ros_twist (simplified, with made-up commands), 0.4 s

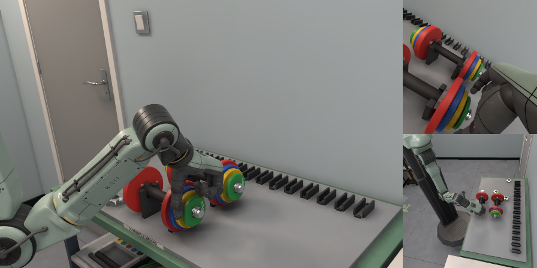R 474 103 109, -8 11 -99, 81 58 0, 58, tips 20 4 149, 20 109 150, 8 53 89, -13 49 80. Base. Camera 387 -696 554, 13 93 -33, 98 -17 -8

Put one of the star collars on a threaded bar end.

twist: {linear: {x: 0.007, y: 0.063, z: 0.172}, angular: {x: 0.07, y: 0.07, z: 0.17}}
gripper: {position: 0.057}
thumb: {thumb_x: 0.000, thumb_y: 0.000, thumb_z: 0.000}
index: {index_x: 0.000, index_y: 0.000, index_z: 0.000}
middle: {middle_x: 0.000, middle_y: 0.000, middle_z: 0.000}
ring: {ring_x: 0.000, ring_y: 0.000, ring_z: 0.000}
cmd_vel: {linear: {x: 0.000, y: 0.000}, angular: {z: 0.000}}
